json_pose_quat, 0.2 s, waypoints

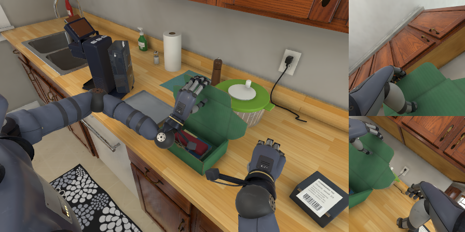R 603 -250 179, 54 19 -82, 77 27 58, 66, tips 15 7 124, 21 87 126, 4 87 125, -12 88 122, -28 90 109. L 668 22 255, 100 7 -1, -1 0 -100, 67, tips 15 -6 124, 21 -89 125, 4 -87 125, -13 -89 122, -27 -90 109. Base. Camera 176 -376 685, 49 57 -66, 75 -66 -1
{"right": {"position": [0.603, -0.250, 0.179], "rotation": [0.175, 0.554, 0.776, 0.246], "gripper": 0.066, "thumb": [0.015, 0.007, 0.124], "index": [0.021, 0.087, 0.126], "middle": [0.004, 0.087, 0.125], "ring": [-0.012, 0.088, 0.122], "little": [-0.028, 0.090, 0.109]}, "left": {"position": [0.668, 0.022, 0.255], "rotation": [0.516, -0.518, 0.484, -0.480], "gripper": 0.067, "thumb": [0.015, -0.006, 0.124], "index": [0.021, -0.089, 0.125], "middle": [0.004, -0.087, 0.125], "ring": [-0.013, -0.089, 0.122], "little": [-0.027, -0.090, 0.109]}, "base": [0.000, 0.000, 0.000]}

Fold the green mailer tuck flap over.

{"right": {"position": [0.604, -0.250, 0.179], "thumb": [0.015, 0.006, 0.124], "index": [0.021, 0.088, 0.126]}, "left": {"position": [0.663, 0.022, 0.249], "rotation": [0.540, -0.493, 0.461, -0.503], "gripper": 0.065, "thumb": [0.015, -0.007, 0.124], "index": [0.021, -0.085, 0.125], "middle": [0.003, -0.087, 0.125], "ring": [-0.013, -0.086, 0.122]}}
